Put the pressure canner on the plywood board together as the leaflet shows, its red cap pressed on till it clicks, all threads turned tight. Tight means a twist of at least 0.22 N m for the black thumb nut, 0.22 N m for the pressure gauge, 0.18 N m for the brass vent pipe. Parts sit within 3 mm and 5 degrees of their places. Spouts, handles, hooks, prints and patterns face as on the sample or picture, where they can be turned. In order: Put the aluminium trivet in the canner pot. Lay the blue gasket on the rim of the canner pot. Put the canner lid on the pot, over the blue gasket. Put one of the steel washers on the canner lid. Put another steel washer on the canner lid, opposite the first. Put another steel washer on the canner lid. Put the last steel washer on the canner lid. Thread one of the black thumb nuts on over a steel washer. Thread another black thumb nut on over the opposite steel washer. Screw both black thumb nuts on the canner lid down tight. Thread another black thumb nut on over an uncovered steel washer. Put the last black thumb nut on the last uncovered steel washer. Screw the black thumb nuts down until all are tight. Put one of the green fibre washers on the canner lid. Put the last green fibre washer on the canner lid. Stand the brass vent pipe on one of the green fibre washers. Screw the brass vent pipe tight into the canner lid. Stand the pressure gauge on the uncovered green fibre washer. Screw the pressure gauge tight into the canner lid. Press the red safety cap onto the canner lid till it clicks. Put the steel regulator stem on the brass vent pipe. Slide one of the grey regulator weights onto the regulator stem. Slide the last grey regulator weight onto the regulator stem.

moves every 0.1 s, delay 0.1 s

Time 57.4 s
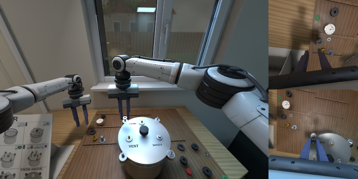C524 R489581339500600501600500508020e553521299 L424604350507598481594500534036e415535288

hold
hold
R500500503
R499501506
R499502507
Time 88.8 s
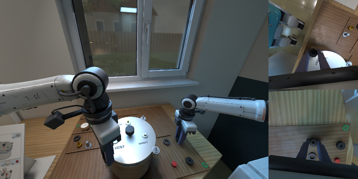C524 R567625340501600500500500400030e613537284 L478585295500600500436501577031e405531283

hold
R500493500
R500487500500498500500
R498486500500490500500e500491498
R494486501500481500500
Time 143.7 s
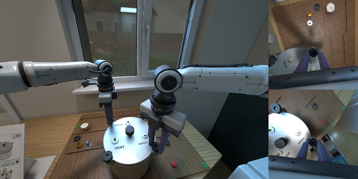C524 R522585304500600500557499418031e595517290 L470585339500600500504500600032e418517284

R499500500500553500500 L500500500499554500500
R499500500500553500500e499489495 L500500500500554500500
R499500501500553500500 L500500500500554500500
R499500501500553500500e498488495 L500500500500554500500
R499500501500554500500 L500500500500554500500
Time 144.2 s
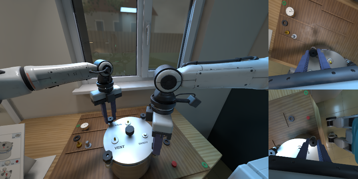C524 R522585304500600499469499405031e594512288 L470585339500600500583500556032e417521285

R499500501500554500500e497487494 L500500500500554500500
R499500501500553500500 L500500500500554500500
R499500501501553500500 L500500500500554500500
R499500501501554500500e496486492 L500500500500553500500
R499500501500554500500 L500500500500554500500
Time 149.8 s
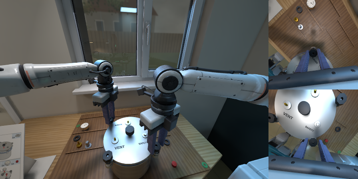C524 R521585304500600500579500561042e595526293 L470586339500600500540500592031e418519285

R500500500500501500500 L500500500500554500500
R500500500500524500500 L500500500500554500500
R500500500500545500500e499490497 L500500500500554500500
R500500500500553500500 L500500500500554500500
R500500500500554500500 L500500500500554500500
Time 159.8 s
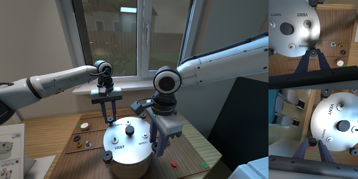C524 R521586304499600500466500594042e588494278 L470586339500600500406500467031e416530288

R500500500500468500481 L500486498
R500500500500471500500 L497486488
R500500500500476500500 L494490476
R500500499500487500500 L490493461e471494486
R499500500501500500500e498496498 L487494449e464494481
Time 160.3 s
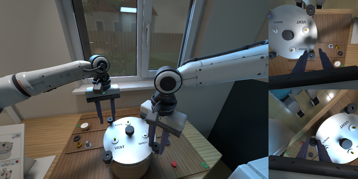C524 R521586304499600500423500564031e591500281 L468580331500600500405500467044e413528286

R499500500500516500500e495492495 L485495444
R499500500500531500500 L485496443499499500500
R499500500500537500500 L486496445
R499500500500535500500 L487497450
R499500500500523500500 L491500463
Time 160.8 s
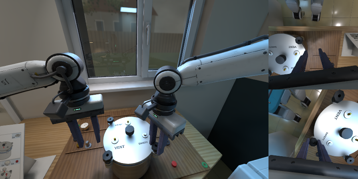C524 R522586304500600500456500590031e589496279 L461577301500600501406500467044e394526274

L495501478
L498501490
L499500497
Le500496499
hold
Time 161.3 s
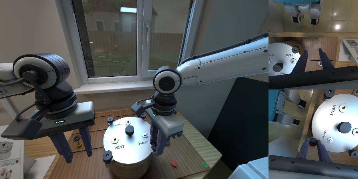C524 R521586304500600500467500594031e588495278 L459578292500600500406500467044e389527269

hold
R500500501500518500500
R500500501500532500500e492489491
R499500501501524500500
L500500500
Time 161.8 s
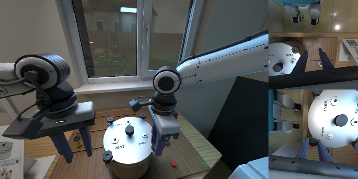C524 R522586304500600500493500600033e586492277 L459578292500600499406500467044e389526269

hold
hold
hold
R500500501500501501511
hold
R500500501500501500500
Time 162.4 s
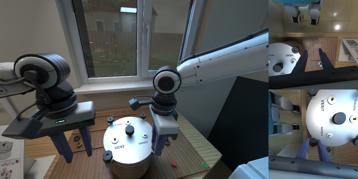C524 R521586304500600500497500600033e586491276 L459578292500600499406500467044e389526269

hold
hold
hold
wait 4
R500496500
R500489500
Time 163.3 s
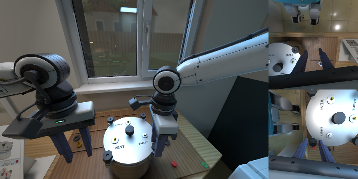C524 R521586304500600500498500600044e586491276 L459578292500600499406500467044e389526269

R499487501500495500500 L502499500
R499491502500487500500 L506497501
R499495508500479500500 L515496503
R498496517500471500500 L526497505
R495496529500467500500e495514517 L533500506
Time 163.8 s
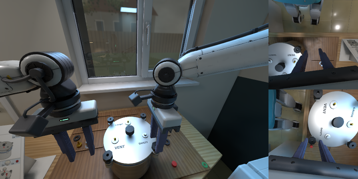C524 R521581306500600501479499598044e588493277 L462577293500600499406500467044e392525272

R493496540500466500500e488515520 L534502507
R491496548500465500500e482519523 L528503506
R489496554500466500500e476521524 L518503503
R490496554501466500500e473521522 L509502501
R491497547501466500500e474520519 L503501501
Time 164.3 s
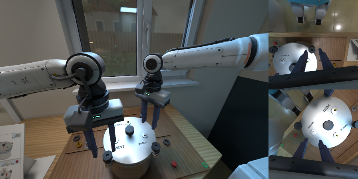C524 R517578329499600499424500565044e579503288 L477578296499600499406499467044e405522280

R493498536501466500500e478517514 L501501500
R496499525501467500500e484513509
R498500515501473500500
R498501507501482500500 L500499500
R499500502501490500500
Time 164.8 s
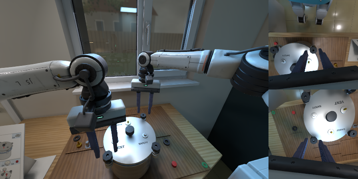C524 R514578346500600499400500510044e569512296 L478578296500600499406500467044e406522281

R500500500
hold
hold
R500504500 L500504500
R499509500 L500509500501499500500
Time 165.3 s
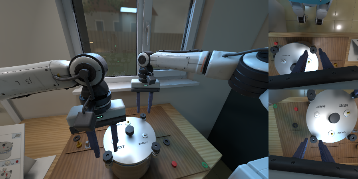C524 R513578347500600499400500501044e568512296 L478578296500600499406500467044e406522281

R499515500 L500514500
R500517500501499500500 L499516499
R500514500 L500514499
R500509500 L500509500
R500504500 L500504500
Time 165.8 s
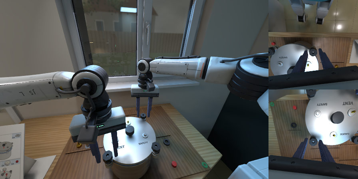C524 R513585347500600500400500500044e570515297 L478585296500600500406500466044e405526281

hold
hold
R500500500500500500479 L500500500500500500479
R500500500
hold
hold
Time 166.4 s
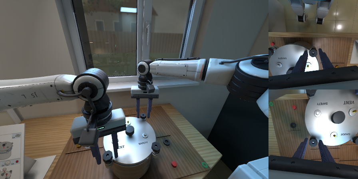C524 R513586347500600500400500500044e570516297 L478586296500600500406500466043e405526281

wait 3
R500500500500500500492 L500500500500500500492
hold
hold
R500500500500502500500 L500500500500501500500
R500500500500510500500e498495498 L500500500500510500500
R500500500500519500500 L500500500500519500500
R500500500500523500500 L500500500500523500500
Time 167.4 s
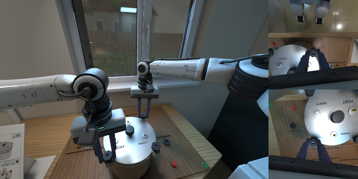C524 R513586347500600500400500506031e570515297 L478586296500600500404500471031e405527282

R500500500500522500500 L500500500500523500500
R500500500500515500500 L500500499500516500500e500500500
hold
hold
R500500500500502500512 L500500500500502500512
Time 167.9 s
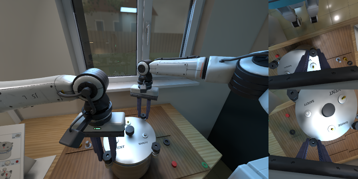C524 R513586347500600500406500533032e569514297 L478586296500600500400500499032e405528282

hold
hold
hold
hold
hold
hold
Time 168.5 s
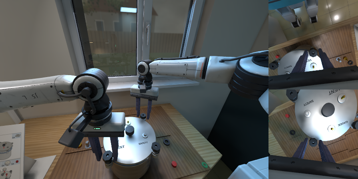C524 R513586347500600500406500534044e569514297 L478586296500600500400500500044e405528282

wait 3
R500498500 L500499500
R500492500 L500492500
R500483500 L500486500500498500500
R500472500 L499486501499490500500
R500467500500499500494e494487494 L496489503497481500494
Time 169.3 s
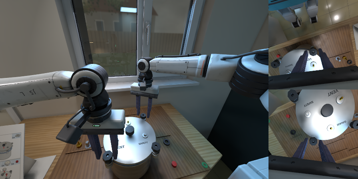C524 R513582347500600500406500535044e569512296 L478583296500600500400500499044e405526281

R501477499500493500500e496490495 L491492509496473499500
R504491498500486500500 L486495515496468499500
R514504494500477500500 L483499519497469499500
R524513488499471500500 L482502520497473499500
R535522483499470500500e543506494 L481505521497473498500e486502492
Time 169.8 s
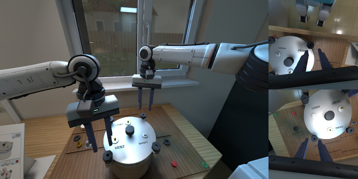C524 R516573345500600501401500514038e572509294 L473579302503600495413500451038e402525279

R542527479500471500500 L481506522498470497500
R546529477500475500500 L480506523498467497500
R546530477500478500500 L479506525498466497500
R545531478499481499500e544516481 L478507527499465497500
R545531477499483499500e540516478 L478507527499465496500
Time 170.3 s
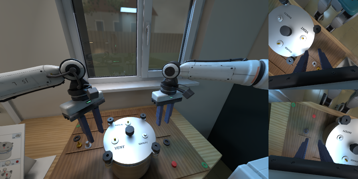C524 R541590333499600501409499459038e603518285 L460583316513599494463500407038e392529273

R545530477499483500500e540519475 L478506527500465496500
R546530477499483500500e538519472 L478506527500465496500
R546531477500481499500 L478506528501465496500
R545531478500479499500 L477507528502464496500
R544531478499475499500 L477506528502464496500
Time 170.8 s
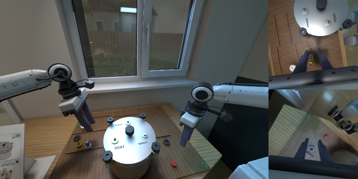C524 R564605322499600500426500433038e621526273 L449586330521598505523500403038e387531269

R542529479500472500500 L477506528503465496500e494500494
R533523484500470500500 L476506529503465497500e495499494
R523517489500471499500 L475506528504465497500e497500497
R512510494500479499500 L474507528504464498500
R504504498500487499500 L474506528504464498500
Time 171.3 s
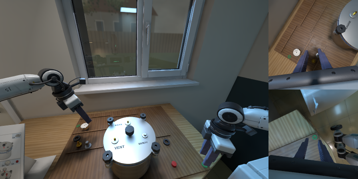C524 R585620311499600500473500404038e633538255 L434590347517595526584500446038e384532266

R501500500500493499500 L474506528504465499500
L474506528505465499500
L474507526505464500500
L473508525505464501500
L474510522505464501500
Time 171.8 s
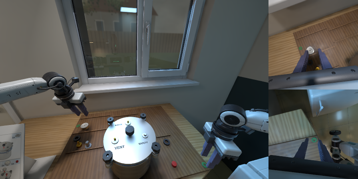C524 R586620311500600500482500402038e634538255 L420593361498593538600500505038e387532269

L476514518505464502500
L479519513504465502500e522502519
L481523509504465503500
L482526505504464504500
L485530501503464504500
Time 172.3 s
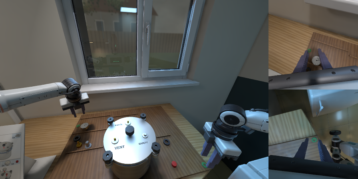C524 R586620311500600500482500402038e633538255 L407602370469589534574500567038e398534279

L486530499502466504500
L488528499502469503500
L492521498502477503500
L495513498501486502500
L497506499501493501500
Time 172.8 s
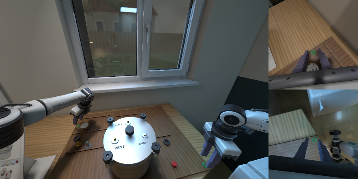C524 R586620311500600500482500402038e633538255 L400617369449585512523500597038e417546290

hold
hold
hold
L498503501500501500500
L497508502
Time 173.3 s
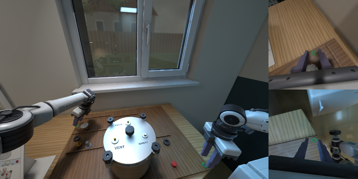C524 R586620311500600500482500402038e633538255 L400619369448585509517500599038e420547291

L495513502
L495514501499501500500
L496511500
L498507501
hold
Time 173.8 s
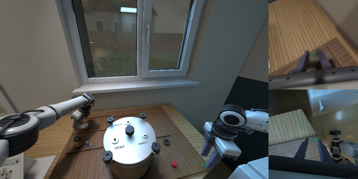C524 R586620311500600500482500402038e633538255 L397625370448585509518501598038e423552291

L500501500
L500500500501500501462
hold
L500500500500500500500
hold
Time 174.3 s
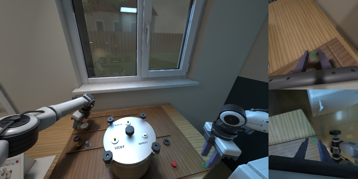C524 R586620311500600500482500402038e633538255 L397625370447584510518500598038e422552291

hold
hold
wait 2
L500493500
L501485500500501500500
L507475500500505500500
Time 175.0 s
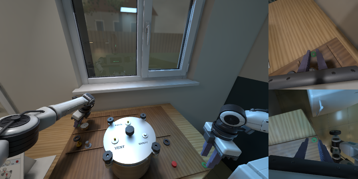C524 R586620311500600500482500402038e633538255 L397624370447585510519500598022e422551291

L514467498500510500500
L523460494499514500500
L531456491499517499500
L538458488500517499500
L543462486500516500500
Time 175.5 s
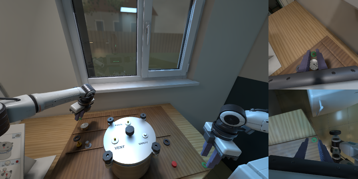C524 R586620311500600500482500402038e633538255 L407605368451585521539500592022e410537286

L546467484499515500500e499475494
L548471483499514500500
L551475481499513500500
L552478480499513500500
L552481480499512500500
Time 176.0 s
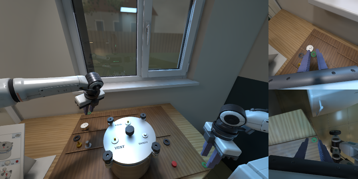C524 R586620311500600500482500402038e633538255 L433587359459584534564500577022e409524283

L552482479499511500500
L553484478500509500500
L553484478500508499500
L553485478499509499500
L553485479500510500500
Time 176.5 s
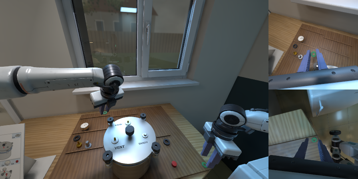C524 R586620311500600500482500402038e633538255 L463577347466584542578500563022e419517284

L552486479500512500500e529487501
L550487480500514500500
L540491485500515500500
L528497491499515499500
L514510496499510499500
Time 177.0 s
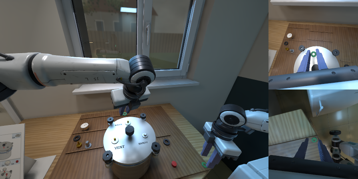C524 R585620311500600500482500402038e633538255 L491570336478584549592501540022e433511285

L505521499500505499500
L501523501
L500519500
L499510500
L500503500
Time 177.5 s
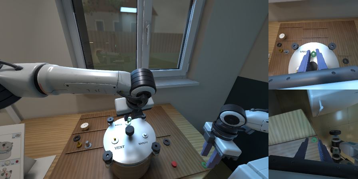C524 R586620311500600500482500402038e633538255 L494579335482585550594500533022e432515287

hold
L500500500
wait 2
R500504499 L498501505
R499509498 L496501509500500501500
R499513497 L495502511
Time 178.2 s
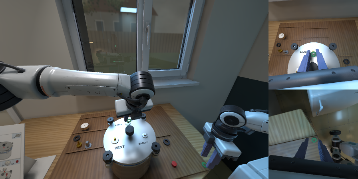C524 R585621311500600500482500402038e633538255 L493580337482585550594500533022e432516287

R499514497 L496503510
R499512498 L497505506
R499508500 L499506502
R500504500499500501500 L500508500
L501508500
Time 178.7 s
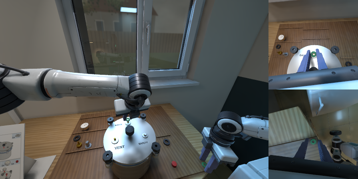C524 R585627310500600500482500402038e633540256 L492582340482584550594501533022e432518288

R501501500500500500500
L500501500
hold
R500501500500500500462
hold
hold
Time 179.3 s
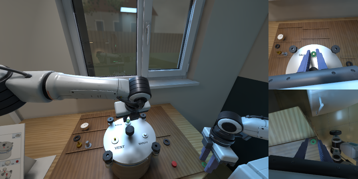C524 R585627310500600500482500402038e633540256 L492584340482585550594501533022e432519288

hold
hold
hold
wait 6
L500502500
R500500499 L500505500
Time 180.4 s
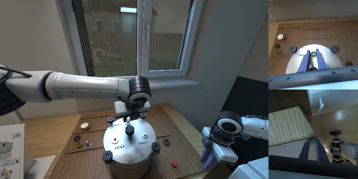C524 R585627310500600500482500402023e633540256 L492584340482585550594501533022e432519288

R500492499 L500506500
R500481500 L500505500
R500465500 L500503500
R500451500 L500501500500500500516
R500442500
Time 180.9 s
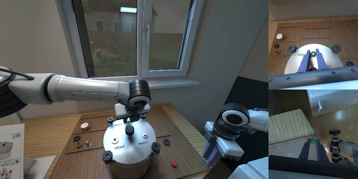C524 R585615310500600500482500402023e634539254 L492586340482585550594501533022e432520288

R500442500
R500453500
R499466500499497500500
R495478500499488500500
R487487500500478500500 L500499500
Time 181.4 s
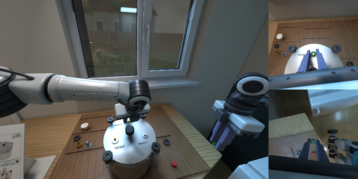C524 R585590310499600500487500401023e634534253 L492586340482584550594501533022e432520288

R471490500500471500500e489483517 L500493500
R455489499500468500500e482478527 L498486499500499500513
R444489500500471500500e476478534 L489484496499497499500
R440492500500474500500e470478536 L479486494497495499500
R438493500500477501500e465479536 L462490492497494499500
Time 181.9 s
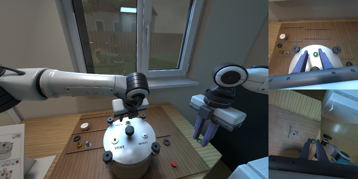C524 R563584310501600499540499408023e625525266 L489580339481585549593500536043e430518287

R438493500500480501500e461481535 L448494491497494499500
R437493499500483501500e457483533 L441498491497495499500
R438494499500484501500e454486530 L439501492498496499500
R438495500500484501500e451489527 L439502492498496499500
R438496500500483501500e448492524 L439503492497495499500
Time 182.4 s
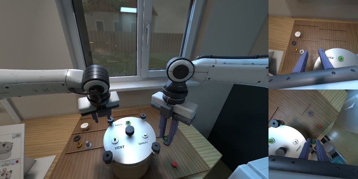C524 R528580309501600499570499429023e602514285 L459578334479588543590500544043e406517279

R439496500501481501500e447495520 L440506493497495499500
R438497500501478501500e445497516 L442509494497494499500
R439499500500474501500e444502513 L449515496497493499500
R442501500500471501500e446506509 L460520498497493499500
R454504500500469501500e457509506 L478526500498495500500
